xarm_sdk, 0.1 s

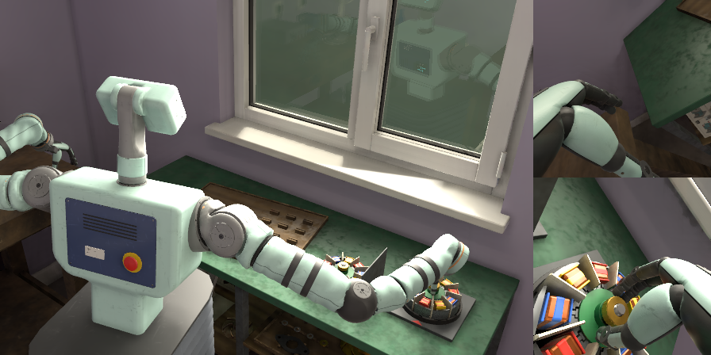R 373 -686 837, 0 0 -100, 100 2 0, 38, tips 12 14 104, 21 64 105, 7 65 105. L 356 457 970, 0 0 -100, -100 0 0, 81, tips 13 10 103, 18 -89 104, 3 -90 105. Base. Camera -833 -640 1782, 82 29 -49, 34 -94 1
right.set_servo_cartesian([372.7, -686.2, 836.7, -179.9, 0.2, 91.1])
right.set_gripper_position(398)
right.move_thumb(12.4, 14.2, 104.4)
right.move_index(20.6, 64.2, 105.1)
right.move_middle(6.7, 64.9, 105.4)
left.set_servo_cartesian([356.3, 457.1, 970.1, 179.8, 0.1, -90.0])
left.set_gripper_position(850)
left.move_thumb(12.7, 10.3, 103.3)
left.move_index(17.8, -89.0, 104.3)
left.move_middle(3.5, -89.5, 105.3)
base.move(0.0, 0.0, 0.0)

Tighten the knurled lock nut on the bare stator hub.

right.set_servo_cartesian([372.7, -686.7, 835.8, -179.8, 0.1, 116.6])
right.set_gripper_position(309)
right.move_thumb(12.5, 20.2, 104.4)
right.move_index(19.6, 59.2, 105.1)
right.move_middle(5.7, 59.9, 105.4)
left.set_servo_cartesian([356.6, 457.2, 969.9, 179.8, 0.0, -90.0])
